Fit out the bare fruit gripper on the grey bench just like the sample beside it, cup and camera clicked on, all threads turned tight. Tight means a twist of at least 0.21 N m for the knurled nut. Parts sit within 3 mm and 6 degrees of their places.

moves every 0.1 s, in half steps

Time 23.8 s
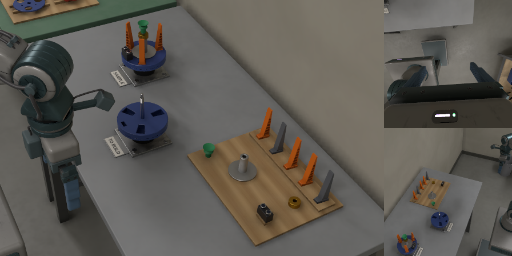C542 R454689421500600500549500413110e368624440

hold
B504500500
B516500500
B532500500
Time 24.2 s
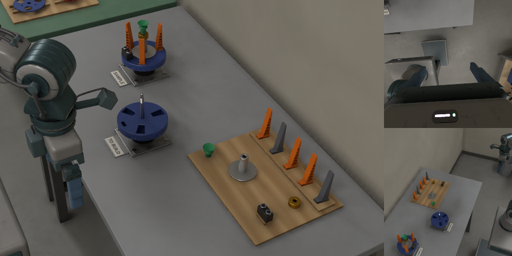C542 R457689422500600500549500413110e370624441

B547500500
B556500500
B561500500
B560500500
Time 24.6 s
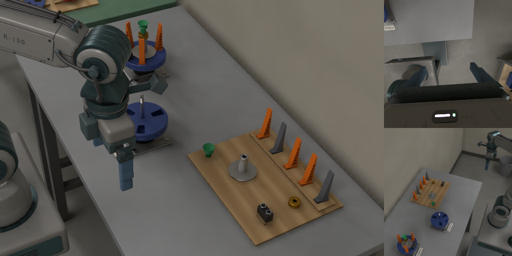C542 R477689434500600500549500413110e389624452

B554500500
B542500500
B527500500
B512500500
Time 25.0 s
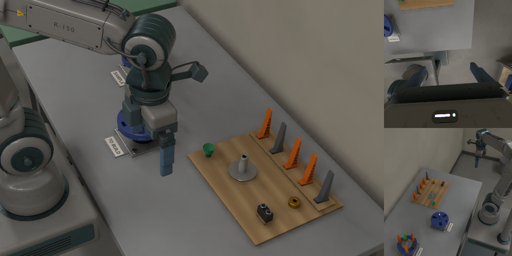C542 R491689441500600500549500413110e405624460

hold
hold
hold
hold
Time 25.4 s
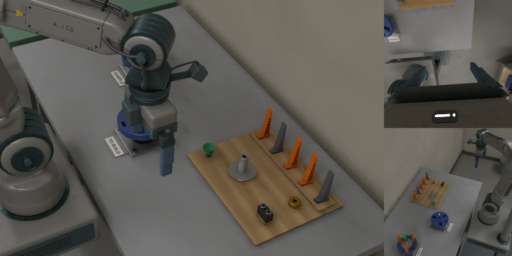C542 R491689441500600500549500413110e405624461

hold
hold
R507494504500500500460
R518490510500500500460
R540504522500500500460
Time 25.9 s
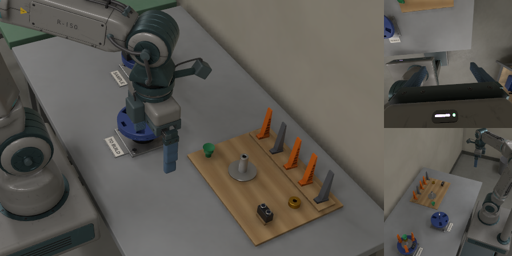C542 R493688442500600500549500413110e406623461

R559526532
R579550542
R588566548
R592576551500500498465
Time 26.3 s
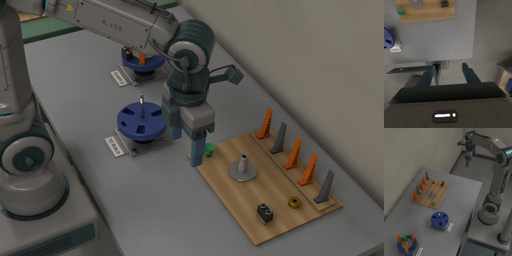C542 R509699451499600500549500413058e422622468

R590580548
R588584548
R587588546
R585590545
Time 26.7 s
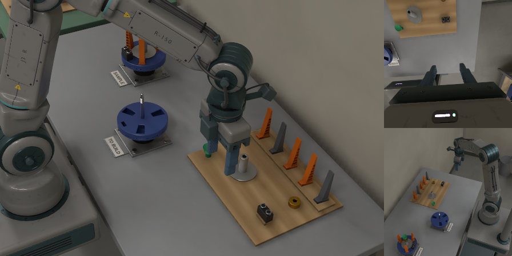C542 R527716461500600500549500413058e444624479

R581590544
R579594542
R577596542
R576600539
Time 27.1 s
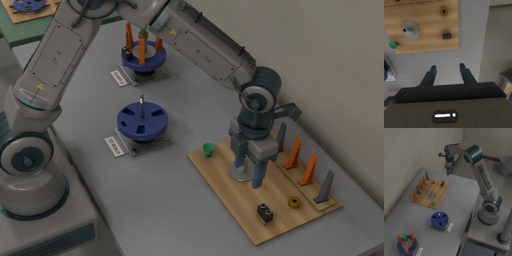C542 R542735470500600500549500413058e465633488

R570602536
R561602532
R550600526
R533586517
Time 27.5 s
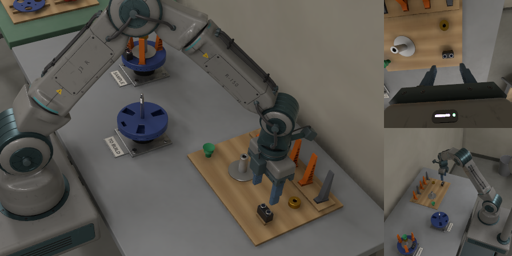C542 R554756476500600500549500413058e482646493

R520570510
R507548504
R502532500e515518509
R500514500e506510509
